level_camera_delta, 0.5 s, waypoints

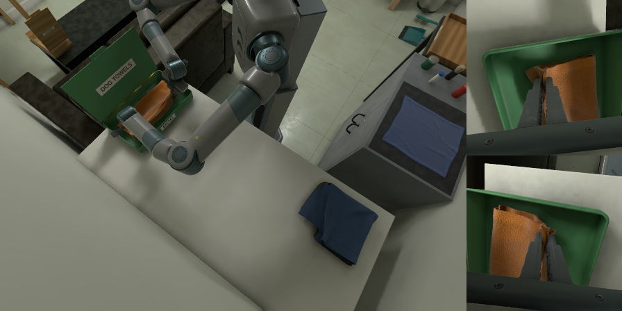R -296 1059 746, -27 94 20, 77 33 -55, 9. L -465 1058 502, -27 94 19, -77 -33 54, 7. Base. Camera 1112, 3 94 34, 100 -3 0

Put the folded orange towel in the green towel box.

R505514496495499493495 L505513497495500494498 B500500500
